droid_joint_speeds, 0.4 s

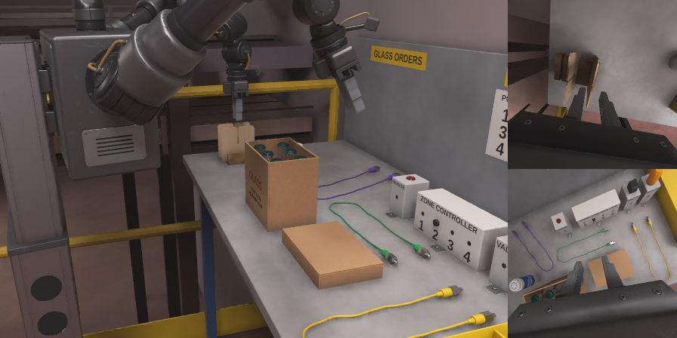R joints 146 42 -124 126 -74 10 5, 495 -333 320, 40 -13 -90, -31 -95 0, 35. L joints 121 35 -128 104 -66 20 -35, 526 304 165, 0 0 -100, -17 -99 0, 26. Torso joints 749. Base. Camera -98 -1064 504, 42 84 -33, 89 -45 0

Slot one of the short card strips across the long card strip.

[-0.01, 0.00, 0.00, -0.01, 0.00, 0.00, -0.01, 0.68, -0.09, -0.03, -0.02, -0.01, 0.03, -0.10, 0.02, 0.82, 0.000, 0.000, 0.000, 0.000]
